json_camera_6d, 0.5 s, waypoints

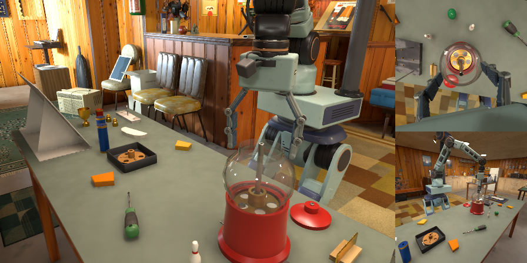R 128 30 596, -1 93 36, -91 -15 38, 109. Base. Camera 486, 0 -93 -36
{"arm": {"position": [0.128, 0.030, 0.596], "rotation": [-0.411, 0.324, -0.852, -0.912, -0.153, 0.382], "gripper": 0.109}, "base": [0.000, 0.000, 0.000]}

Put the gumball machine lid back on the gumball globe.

{"arm": {"position": [0.133, 0.010, 0.592], "rotation": [-0.412, 0.325, -0.851, -0.911, -0.152, 0.383], "gripper": 0.110}, "base": [0.000, 0.000, 0.000]}
